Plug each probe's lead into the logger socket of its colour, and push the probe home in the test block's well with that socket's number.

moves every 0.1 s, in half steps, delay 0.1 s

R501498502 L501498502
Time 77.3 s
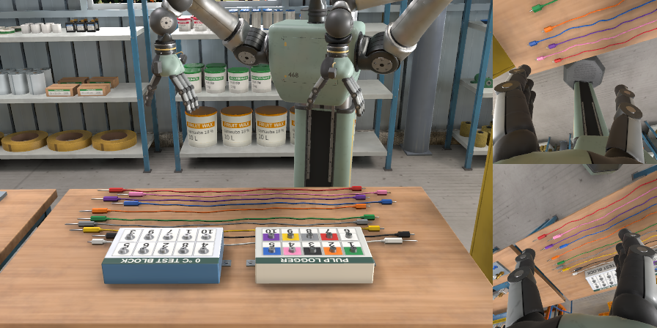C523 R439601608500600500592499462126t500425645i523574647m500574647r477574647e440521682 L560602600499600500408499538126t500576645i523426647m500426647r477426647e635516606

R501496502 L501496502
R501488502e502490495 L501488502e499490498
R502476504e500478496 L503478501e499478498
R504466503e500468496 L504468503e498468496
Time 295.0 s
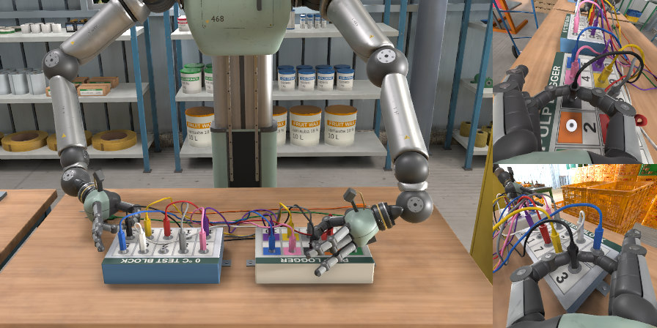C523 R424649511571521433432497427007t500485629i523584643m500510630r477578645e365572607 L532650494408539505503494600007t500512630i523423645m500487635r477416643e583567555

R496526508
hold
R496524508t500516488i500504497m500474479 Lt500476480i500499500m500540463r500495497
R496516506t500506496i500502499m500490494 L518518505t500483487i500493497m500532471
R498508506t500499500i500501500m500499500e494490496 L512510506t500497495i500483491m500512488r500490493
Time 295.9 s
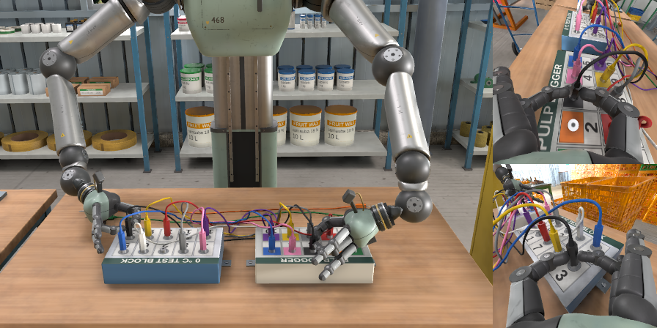C523 R424650511570524433431498427010t500483629i523584643m500511631r477578645e364570607 L532650493409541504502493600016t500517629i523401633m500483630r477405636e587565556

R502492504t500495499i500508495m500507500r500511494 Lt500509500
Rt500493500i500511493m500508500r500515491 Lt500509500m500500501r500496496
Rt500496500i500509493r500515490 Li500499499
Rt500499500m500503500r500512491 Lt500508501r500496496
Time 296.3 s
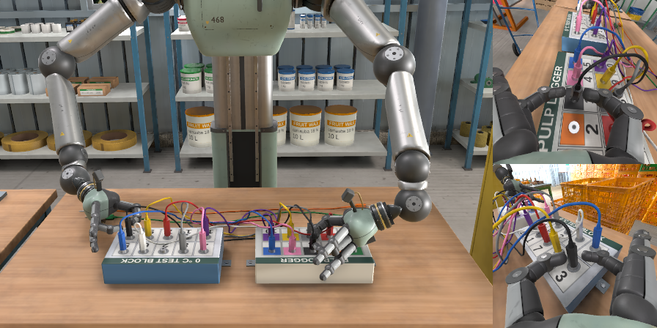C523 R423649511570524433431498427022t500478629i523592638m500518631r477590639e363569608 L532650493409541504502493600023t500521628i523398630m500480630r477402633e587565556

Ri500504497r500509494 L510498512r500496496
Ri500511491 Lr500496496
R504498504r500504497 Lt500507501
R506498506i500507494
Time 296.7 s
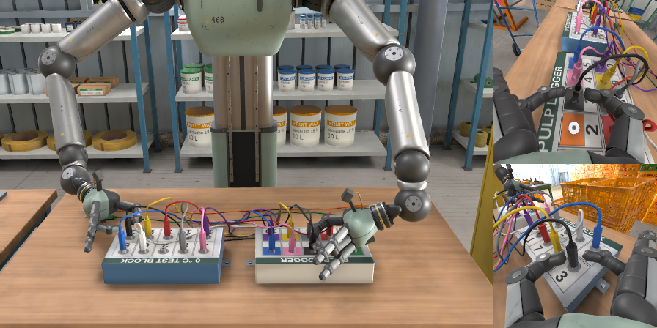C523 R423649512570524433431498427024t500478628i523598633m500520631r477601631e363569608 L532650493409541504502493600025t500522628i523397629m500480631r477402634e587565556

Lt500506501
hold
Lt500505501r500496496
hold
R496486508 L518488511
R487466520500500502500 L528472513t500504501
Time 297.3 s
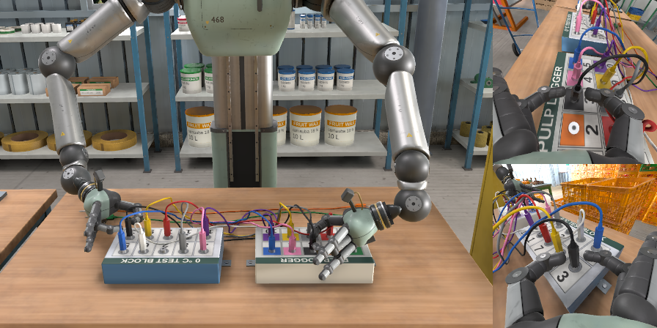C523 R424649512570524433431498427024t500478628i523603629m500520631r477602630e363569608 L532650493409541505502493600026t500523629i523397629m500480631r477403634e587565556

R475448533502498506500 L544452515500500498500r500496497
R467438543504494514500 L555430516498500494500t500503500
R463436547507490522500 L563422524498500484500
R465444547509488530500 L559428532497500474500t500501500r500496496
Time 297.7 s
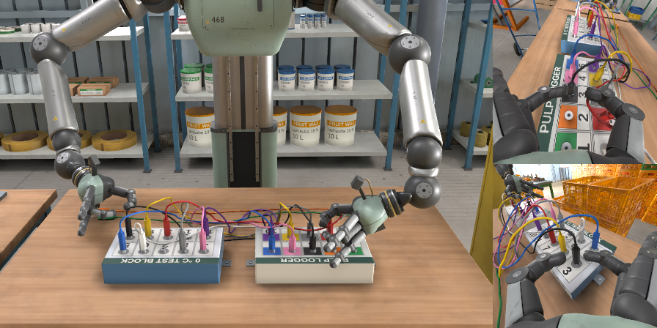C523 R419640518570528435433496426024t500478628i523603629m500520631r477602630e356558612 L539641494410543504501494600027t500525630i523397629m500480631r477402633e599557559

R467456545511486534500 L551440536497502470500t500497500
R469466545511486534500 L549450543497502468500t500496499r500496497
R473474545511486534500 L548462549497502468500r500498498e551434540
R475480545511484534500 L546470557495502468500r500497497e547442545
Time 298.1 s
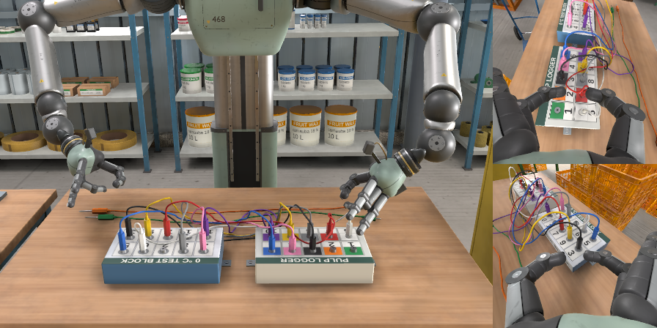C523 R412630528566549444442487420024t500478628i523603629m500520631r477602630e348538619 L551628502421561502500497600027t500524630i523397629m500480631r477400632e616540568

R477488545511484534500 L544478561495502468500e541454547
R481496545511486534500 L540486563495500468500t500499500e535464547
R483502543511486534500 L538496565497500466500
R485508540511486536500 L534504567497502466500
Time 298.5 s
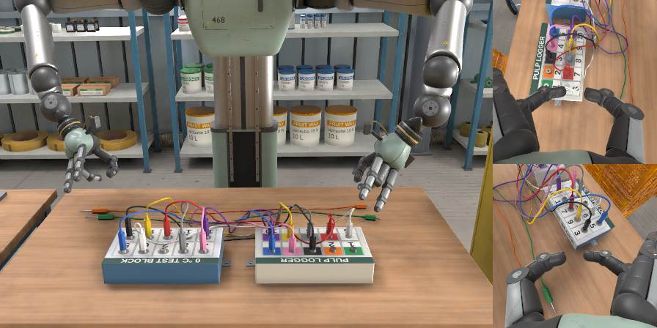C523 R407628537557569455454481413024t500478628i523603629m500520631r477602630e347527624 L560624514437578500500500600025t500522629i523397629m500480631r477398629e626529579

R487516538511486534500 L530512567495502468500
R489518536511486534500 L530518567495500468500
R491524536513486534500 L528526567497500468500
R493528534511486536500 L524534563497502468500
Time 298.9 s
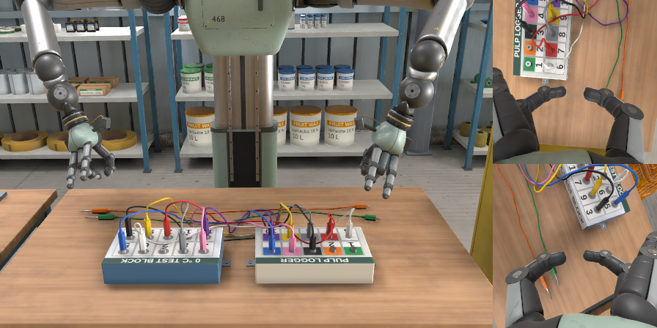C523 R403632546541585467469479407024t500478628i523603629m500520631r477602630e347525624 L568627528459591497500504600025t500522629i523397629m500480631r477397629e631526588

R495534530511488536500 L520540561495502468500
R497540528511488534500 L518544557495500468500
R497544526511486534500 L516552554495500468500
R499546526513486534500 L514556548495500468500e481518465
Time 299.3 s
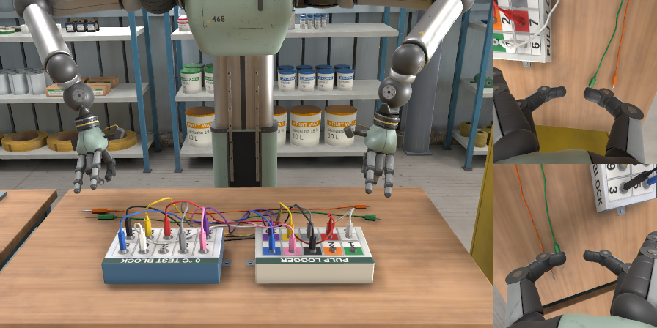C523 R401639553521595477483480403024t500478628i523603629m500520631r477602630e347531619 L573636541481598494502507600025t500522629i523397629m500480631r477397629e632528591

R499548522513488534500 L511562542495500468500e474520449
R501550518511488536500 L509566534495500468500e464534439
R502550514509488530500 L505564528495502474500e462540445
R502548510507492520500 L505560520498502486500
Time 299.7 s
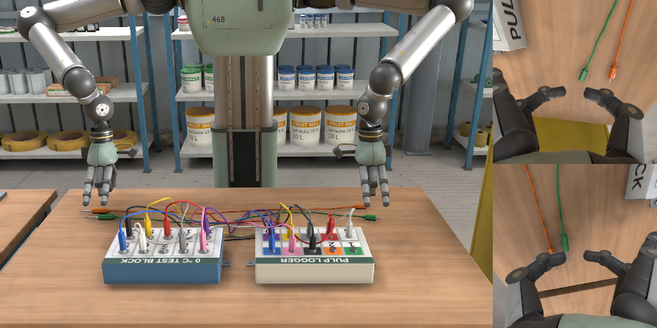C523 R400650558498599487497487401024t500478628i523603629m500520631r477602630e351545609 L576650550505599490503509600025t500522629i523397629m500480631r477397629e628533582

R500544510504496512500 L504548512
R500534508 L502534508
R500522504 L500518504
L500506502
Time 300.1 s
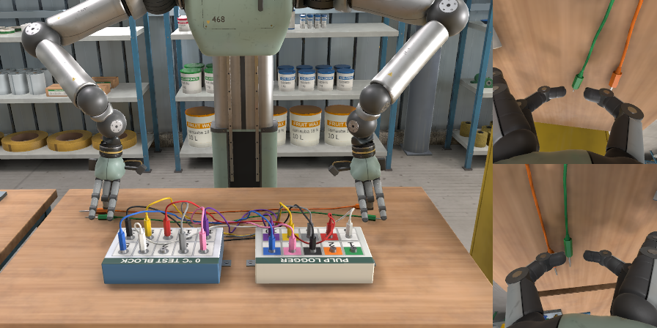C523 R400660559488599490503490400024t500478628i523603629m500520631r477602630e355553604 L577661552511599490505510599025t500522629i523397629m500480631r477397629e624539577

hold
R500498502
hold
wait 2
R498500500 L500500502
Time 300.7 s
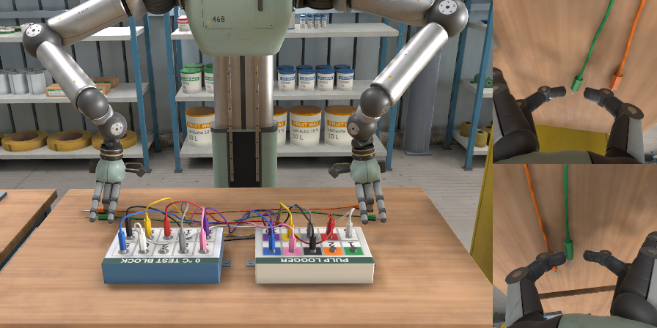C523 R400661559488599490502490400024t500478628i523603629m500520631r477602630e356553604 L577662552511599490505510599025t500522629i523397629m500480631r477397629e623540577

hold
hold
hold
R496512506500504500500 L504512502500516500500
R494524508498508500500 L506526502500530500500e504514512
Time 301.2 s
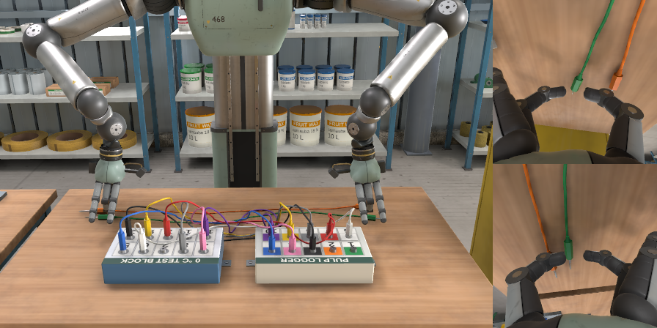C523 R400661559488599490502490400024t500478628i523603629m500520631r477602630e356553604 L577662552511599490505510599025t500522629i523397629m500480631r477397629e623540577

R494534508498506500500 L508534502500532500500e502522514
R496534506500504500500 L506532502500528500500e498516504
R500528504 L502526502498516500500
R500520502 L500518502
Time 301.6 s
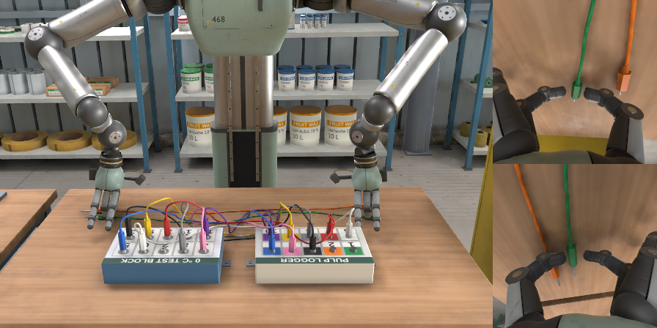C523 R399667560488599490498490401024t500478628i523603629m500520631r477602630e356556605 L578668552509599488526510596025t500522629i523397629m500480631r477397629e624543579

L500510502500500500500
R500502504
Rt500500501 Lt500501502
hold
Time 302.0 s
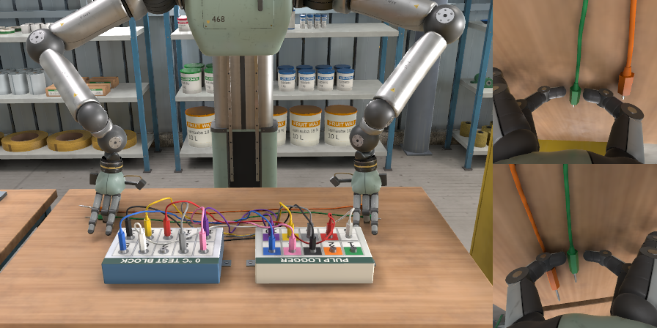C523 R399670560488599491498490400024t500478628i523603629m500520631r477602630e357557605 L578670553509599487528510595023t500521627i523397629m500480631r477397629e623544579

Rt500501501m500498500 Lt500501502m500502500
Rt500505500m500495500 L498502498t500497502m500505500
Rm500495500 Lm500505500
Rm500495500 Lm500505500
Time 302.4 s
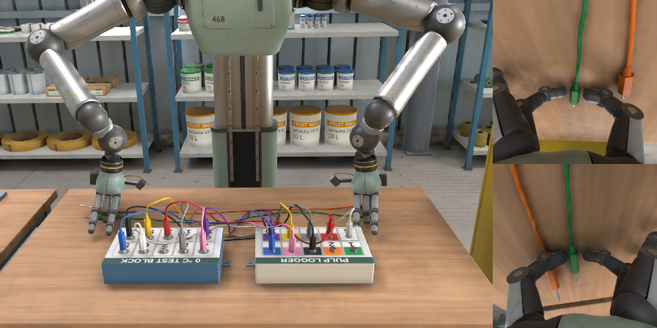C523 R399670560488599491498491400021t500480629i523603629m500518631r477602630e357557605 L578670553509599488528509595021t500520627i523397629m500482631r477397629e623544579

Rt500503500m500495500 Lt500498502m500505500
Rt500503500m500495500 Lt500498501m500505500
Rt500504500m500495500 L500502500t500498501m500502500
Rt500503498i500499500m500494497 Lt500494497i500503502m500513492r500503502
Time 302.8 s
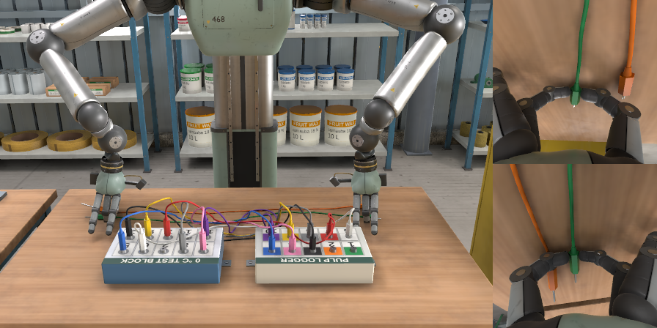C523 R399670561488599491498491400012t500483629i523603629m500513631r477602630e357557605 L578670552509599488528510595013t500517628i523397629m500487631r477397629e623544579

Rt500503498i500498501m500494496r500499501 L500502500t500486491i500505505m500525480r500506505
Rt500503498i500498502m500494496r500498502 Lt500480486i500506505m500532471r500506505
Ri500497503m500494497 Lt500482488i500506505m500528477r500506505
Lt500481489i500506505m500528479r500506505
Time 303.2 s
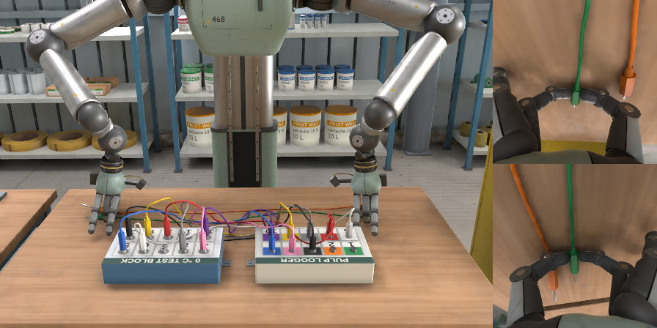C523 R399670560488599491498490400010t500483629i523601630m500511631r477602630e357557605 L578671552508599487528510595008t500516627i523401632m500490629r477401632e623544579

Li500507505r500507505
Li500507505m500530477r500507504
Lm500531475r500507504
R502496500 L500500502t500482488i500505503r500507504
